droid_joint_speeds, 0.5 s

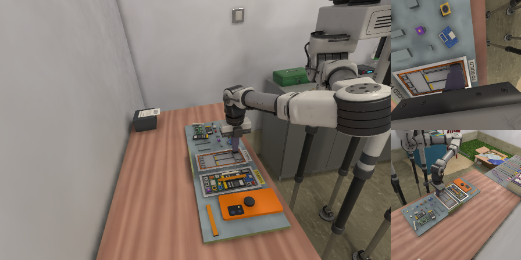R joints -69 94 102 137 96 80 22, 564 10 39, 0 0 -100, -100 0 0, 0. Torso joints 685. Base. Camera 750 642 544, -5 -85 -53, -99 12 -11

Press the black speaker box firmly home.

[0.01, -0.03, 0.07, -0.02, 0.06, -0.03, 0.00, 1.00, 0.000, 0.000, 0.000, 0.000]
